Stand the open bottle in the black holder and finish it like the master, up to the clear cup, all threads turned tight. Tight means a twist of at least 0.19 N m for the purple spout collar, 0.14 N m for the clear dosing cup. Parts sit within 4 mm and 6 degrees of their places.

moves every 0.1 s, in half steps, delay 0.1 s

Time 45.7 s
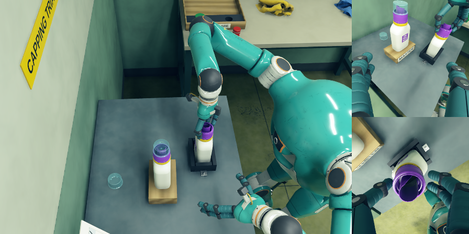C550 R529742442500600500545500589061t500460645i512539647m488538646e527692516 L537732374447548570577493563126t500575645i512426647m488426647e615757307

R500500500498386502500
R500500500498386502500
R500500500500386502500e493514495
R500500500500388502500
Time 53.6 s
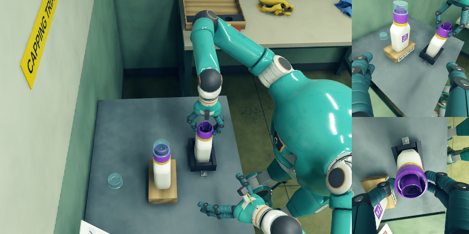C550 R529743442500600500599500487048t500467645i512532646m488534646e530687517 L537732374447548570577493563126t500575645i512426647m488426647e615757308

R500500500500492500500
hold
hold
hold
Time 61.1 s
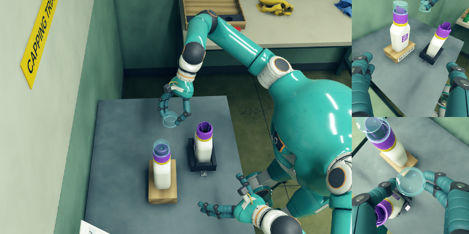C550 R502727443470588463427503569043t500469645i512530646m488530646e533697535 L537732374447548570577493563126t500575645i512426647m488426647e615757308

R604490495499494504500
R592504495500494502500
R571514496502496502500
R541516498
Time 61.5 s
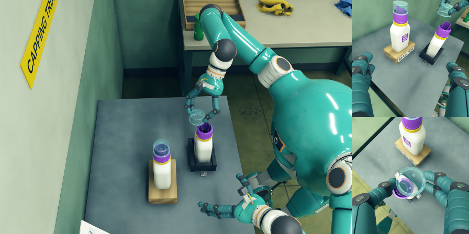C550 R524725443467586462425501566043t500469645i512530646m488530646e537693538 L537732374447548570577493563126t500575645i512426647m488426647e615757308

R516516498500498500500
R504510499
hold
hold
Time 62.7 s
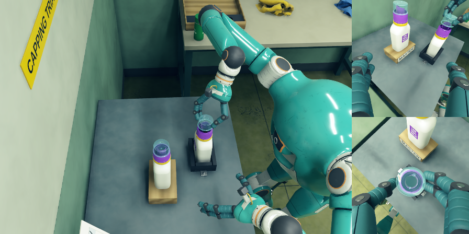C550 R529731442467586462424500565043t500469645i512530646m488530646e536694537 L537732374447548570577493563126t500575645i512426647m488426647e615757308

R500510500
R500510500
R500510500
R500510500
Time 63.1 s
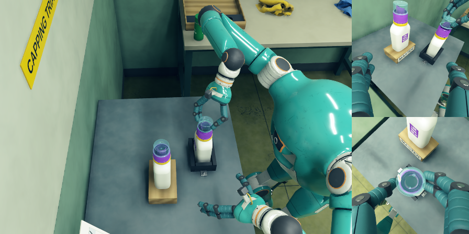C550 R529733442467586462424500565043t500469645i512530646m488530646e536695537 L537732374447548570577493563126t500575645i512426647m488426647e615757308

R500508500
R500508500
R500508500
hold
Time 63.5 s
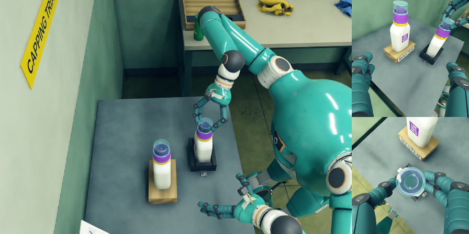C550 R529735442467586462424500565043t500469645i512530646m488530646e535695537 L537732374447548570577493563126t500575645i512426647m488426647e615757308

hold
R500500500500500500500
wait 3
Rt500509499i500492499m500492499
Rt500501500i500499500m500499500
Rt500499500i500501500m500501500
Rt500498500i500503500m500503500
Rt500497500i500504500m500504500
Rt500496500i500505500m500505500
Rt500496500
hold
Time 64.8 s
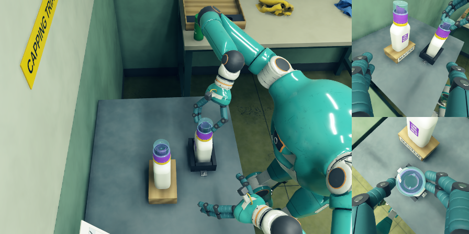C550 R529735442467586462424499565051t500465645i512534647m488534646e535695537 L537732374447548570577493563126t500575645i512426647m488426647e615757308

Rm500501500
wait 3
R500500500504496501500
R498502500512484500500
R498502500524466502500
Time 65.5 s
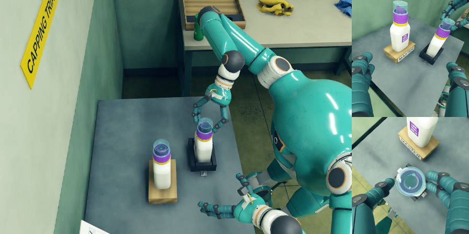C550 R529735442467587462423499564056t500463645i512536647m488536646e535695537 L537732374447548570577493563126t500575645i512426647m488426647e615757308

R498500498533444507500
R499498496537424511500
R496498497539406510500e481498463
R496498497541396508500
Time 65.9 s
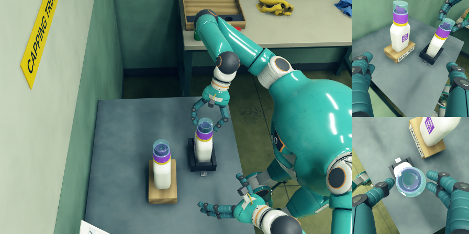C550 R529735441476593472405484526056t500463645i512536647m488536646e531695531 L537732374447548570577493563126t500575645i512426647m488426647e615757308

R496498497538392506500
R497500495532394501500
R496500497529404496500e480506455
R498498498523420493500
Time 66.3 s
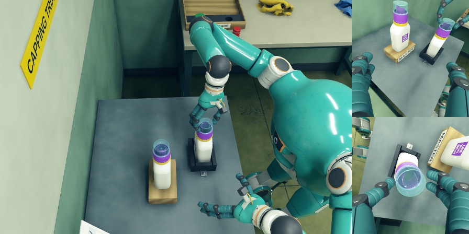C550 R529735441490599487417485446056t500463645i512536647m488536646e526697521 L537732374447548570577493563126t500575645i512426647m488426647e615757308

R498498498517442492500
R498500498511464494500
R498500498505484497500
R500500500
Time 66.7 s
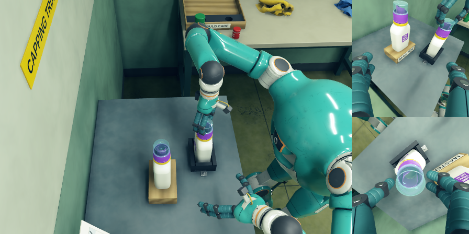C550 R529735441499600499450499413056t500463645i512536647m488536646e523698514 L537732374447548570577493563126t500575645i512426647m488426647e615757308

hold
hold
R500502500500504500500t500507500i500493500m500493500
R500502500500506500500t500501500i500499500m500499500
R500500500500510500500t500506499i500495499m500495499
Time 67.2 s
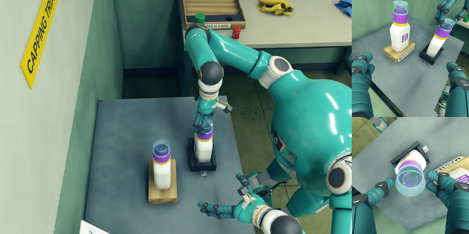C550 R529735441500600500451500413054t500464645i512536647m488535646e523698513 L537732374447548570577493563126t500575645i512426647m488426647e615757308

R500498500500516500500t500505500i500495500m500495500
R500500500500530500500
R500500500500546500500t500499500i500500501e506488503
R500500500502566498500t500505499i500497499
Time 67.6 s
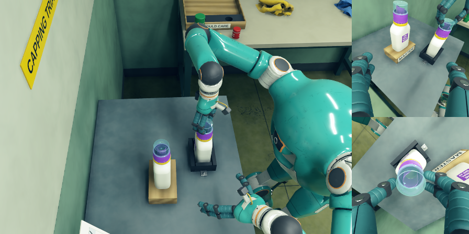C550 R529735441500600500439500421045t500468645i512531647m488531646e523698513 L537732374447548570577493563126t500575645i512426647m488426647e615757308

R500502500502584498500t500511497i500493498m500493498e509480505
R500502500500596500500t500517496i500489497m500490497
R500500500500604500500
R500500500500608498500t500516496i500488498m500489498e511480506
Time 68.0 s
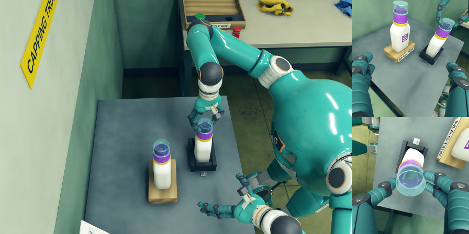C550 R529735441500600500405500470043t500469645i512530646m488530646e525694514 L537732374447548570577493563126t500575645i512426647m488426647e615757308

R500500500502610498500
R500500500502610500500m500488498
R500500500502608500500e512478504
R500500500500608498500
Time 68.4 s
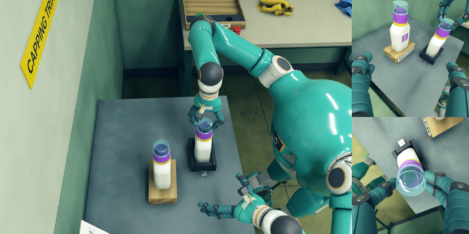C550 R529735441500600500413500550042t500470645i512530646m488530646e527690515 L537732374447548570577493563126t500575645i512426647m488426647e615757308

R500502500500608498500
R500502500502608500500e514478502
R500500500502608500500
R500502500500608500500
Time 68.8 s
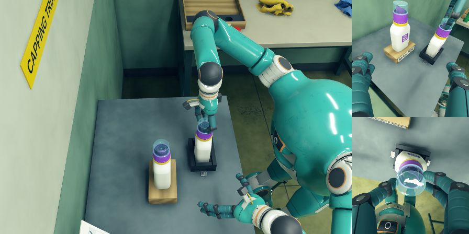C550 R529735441500600500477500597042t500470645i512530646m488530646e530685516 L537732374447548570577493563126t500575645i512426647m488426647e615757308

R500502500500610498500e514480502
R500500500502610498500
R500500500502608498500e502496500
R500502500500608500500
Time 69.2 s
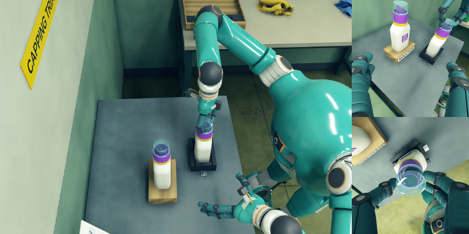C550 R529735441500600500557500582042t500470645i512530647m488530647e533681516 L537732374447548570577493563126t500575645i512426647m488426647e615757307

R500502502502606500500e498504502
R500500500502592498500
R500500500500574498500
R500500500500556500500e500500502
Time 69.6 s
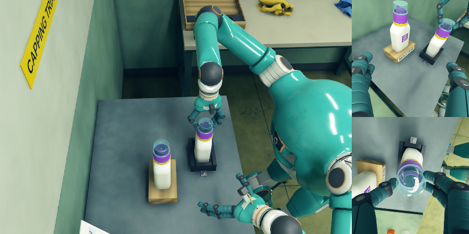C550 R529735441500600500598500520042t500470645i512530647m488530647e533681516 L537732374447548570577493563126t500575645i512426647m488426647e615757307

R500500500500544500500
R500502500500538498500e496506499
R502500500500536498500
R500500500500536500500
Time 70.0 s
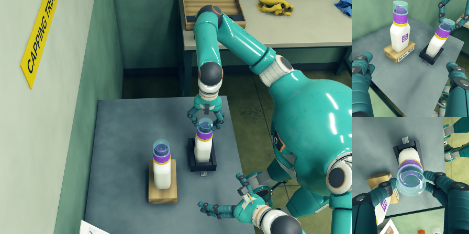C550 R529735441500600500599500483042t500470645i512530647m488530647e533681516 L537732374447548570577493563126t500575645i512426647m488426647e615757308

R500502500500536500500
R500502500500536498500
R500500500500536498500e494508499
R500500498500536500500
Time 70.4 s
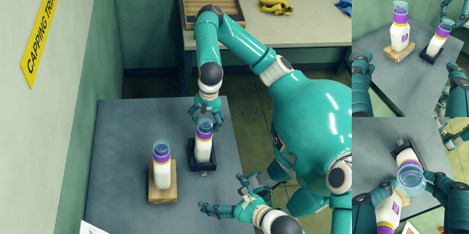C550 R529736441500600500590500457042t500470645i512530647m488530647e533680516 L537732374447548570577493563126t500575645i512426647m488426647e615757308

R500502498500536500500
R502502500500538500500
R502500500500536498500
R502502500500526498500
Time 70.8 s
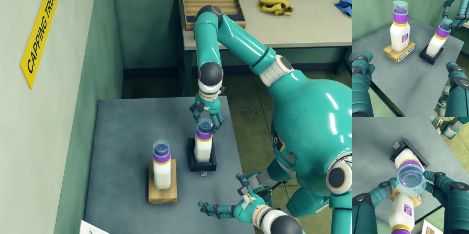C550 R529736441499600500575501434042t500470645i512530647m488530647e533681516 L537732374447548570577493563126t500575645i512426647m488426647e615757308

R500502500500518500500
R500500500500492500500
hold
hold
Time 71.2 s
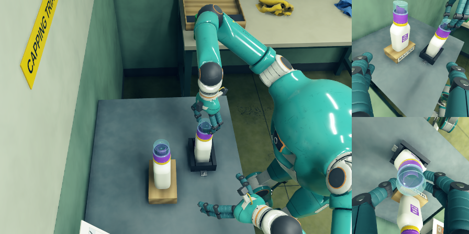C550 R529735441500600500569500428042t500470645i512530647m488529647e533681516 L537732374447548570577493563126t500575645i512426647m488426647e615757308

hold
hold
R500500500500498500500t500508499i500494499m500494499
R500500500500494500500t500501500i500499500m500499500
R500500500500492500500t500498500i500501500m500502500
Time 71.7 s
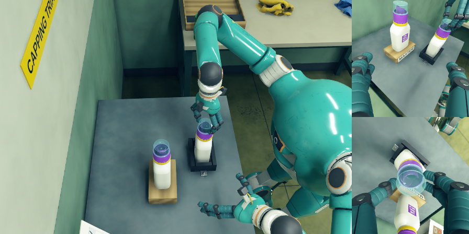C550 R529735441500600500571500430042t500470645i512530647m488529647e533681516 L537732374447548570577493563126t500575645i512426647m488426647e615757308

R500498500500492500500t500498500i500503500m500503500
R500492500t500497500i500504500m500504500
R502482502498496502500t500492500i500508500m500508500
R511462508491488507500t500484500i500515500m500515500e506504525
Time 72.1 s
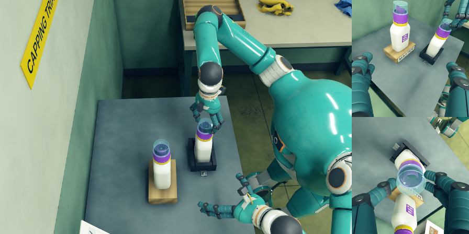C550 R529735441500600500574500433048t500467645i512533647m488532647e533681516 L537732374447548570577493563126t500575645i512426647m488426647e615757308

R522446517482478512500t500484500i500516500m500516500e513508546
R536448530474464523500e525512575
R547454537469452532500e533524592
R547462537471450534500
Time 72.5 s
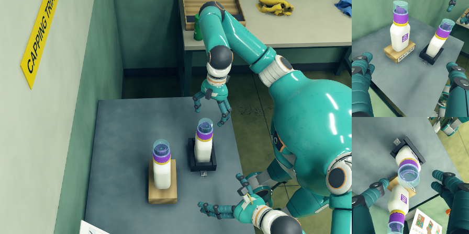C550 R533725445491599487585501447079t500451646i512548647m488548647e536682526 L537732374447548570577493563126t500575645i512426647m488426647e615757308

R542470532475456533500
R529478522482470526500
R518486515490482515500
R507494505495492505500
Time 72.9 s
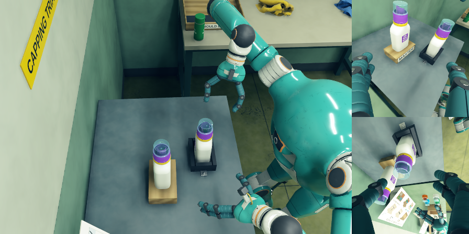C550 R542718451475590463595516475083t500449645i512550647m488550647e545687544 L537732374447548570577493563126t500575645i512426647m488426647e615757308

hold
R500500500500500500500
hold
hold
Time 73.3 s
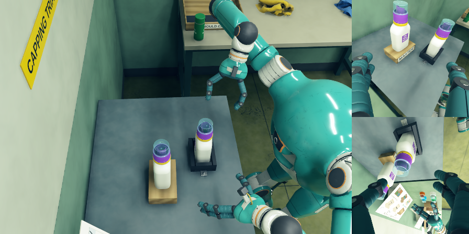C550 R543717452474588460596518478083t500449645i512550647m488550647e547688546 L537732374447548570577493563126t500575645i512426647m488426647e615757308

hold
hold
hold
hold
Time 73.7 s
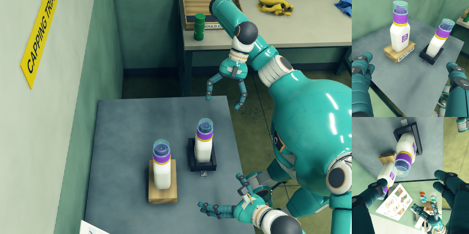C550 R543717452474588460596518478083t500449645i512550647m488550647e547688546 L537732374447548570577493563126t500575645i512426647m488426647e615757308

hold
hold
hold
hold
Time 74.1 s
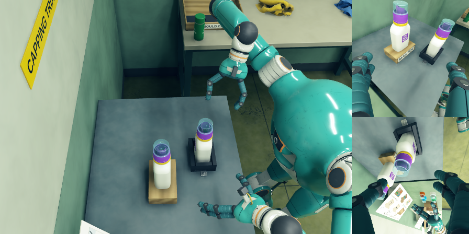C550 R543717452474588460596518478083t500449645i512550647m488550647e547688546 L537732374447548570577493563126t500575645i512426647m488426647e615757308

done
